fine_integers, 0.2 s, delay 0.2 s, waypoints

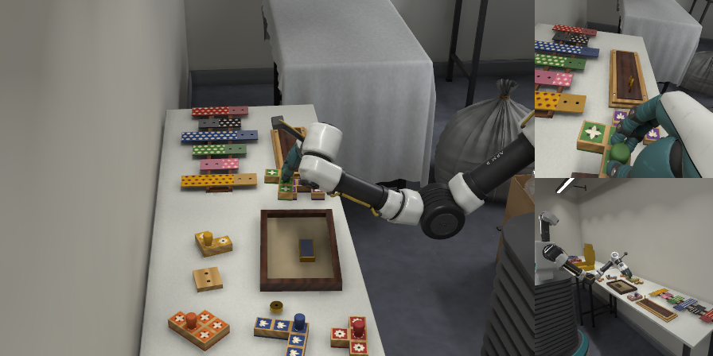R 572 -413 147, 40 -24 -88, -38 -92 8, 14, tips 16 34 124, 24 63 125, 6 63 125, -10 43 56, -22 41 51. Base. Camera 801 1059 1034, -10 -85 -52, -99 13 -1
57224,-41326,14679,28423,-5416,6761,1422,1594,3365,12411,2416,6258,12510,636,6316,12487,-1027,4276,5607,-2196,4140,5068,0,0,0

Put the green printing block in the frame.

57230,-41421,14794,28425,-5415,6769,8,1624,4694,11965,2278,5666,12336,575,5729,12259,-1040,4301,5601,-2141,4099,5085,-40,8219,231
